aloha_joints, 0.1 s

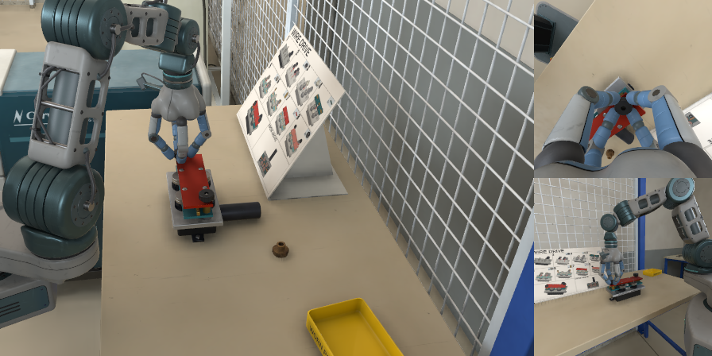R joints 46 -82 19 99 0 62 54, 491 109 111, 0 0 -100, 95 -31 0, 23, tips 0 -20 157, 21 0 157, 0 22 157, -21 0 157. Torso joints 577. Base. Camera 23 -908 773, 48 69 -54, 84 -54 6
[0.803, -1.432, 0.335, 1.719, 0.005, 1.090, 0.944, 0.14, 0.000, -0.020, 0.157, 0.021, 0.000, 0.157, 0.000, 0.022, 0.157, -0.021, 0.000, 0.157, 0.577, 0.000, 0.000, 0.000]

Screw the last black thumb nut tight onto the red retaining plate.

[0.780, -1.402, 0.323, 1.734, 0.003, 1.088, 1.420, 0.05, 0.000, -0.002, 0.148, -0.003, 0.000, 0.142, 0.000, -0.004, 0.142, 0.004, 0.000, 0.142, 0.577, 0.000, 0.000, 0.000]
